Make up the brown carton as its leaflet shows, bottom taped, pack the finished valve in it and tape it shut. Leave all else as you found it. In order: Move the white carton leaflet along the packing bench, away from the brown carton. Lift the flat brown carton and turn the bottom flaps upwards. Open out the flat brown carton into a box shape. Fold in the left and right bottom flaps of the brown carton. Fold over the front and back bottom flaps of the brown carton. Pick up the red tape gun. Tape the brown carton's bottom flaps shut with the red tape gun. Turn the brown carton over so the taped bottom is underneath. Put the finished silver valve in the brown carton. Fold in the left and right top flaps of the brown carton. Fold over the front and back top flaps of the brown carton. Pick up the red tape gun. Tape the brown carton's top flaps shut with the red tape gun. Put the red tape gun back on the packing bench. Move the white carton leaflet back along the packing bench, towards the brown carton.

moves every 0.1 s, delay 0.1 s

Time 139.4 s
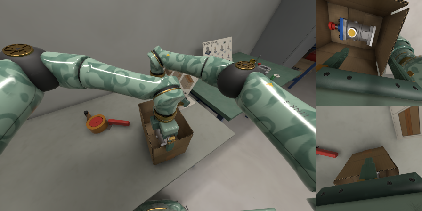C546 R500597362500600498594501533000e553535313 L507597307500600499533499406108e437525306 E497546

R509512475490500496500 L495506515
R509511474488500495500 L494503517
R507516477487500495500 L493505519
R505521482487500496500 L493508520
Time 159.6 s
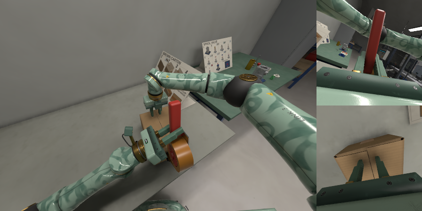C546 R498609347500600501594500535033e562543314 L520571303585467542533471410022e413607244 E497546

hold
hold
L500495501
L500492500
L500487501504500502500
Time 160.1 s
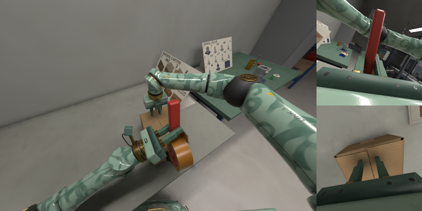C546 R498609347500600501594500535033e562543314 L520571303584467542533472410022e412606246 E497546

L500483503
L499482503
L499483503503500501500
L498483504502500501500
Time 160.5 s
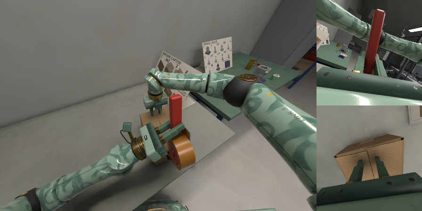C546 R498609347500600500594500535033e562543314 L520564303585467542533472410022e408600257 E497546

L498484505
L498486506502499501500
L498489507
L497493509500500500500
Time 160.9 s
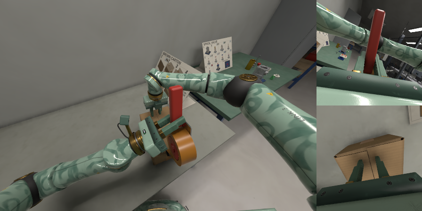C546 R498609347500600500594500535033e562543314 L519558305585467542534472410022e405595265 E497546

L496496510
L497498507
hold
hold
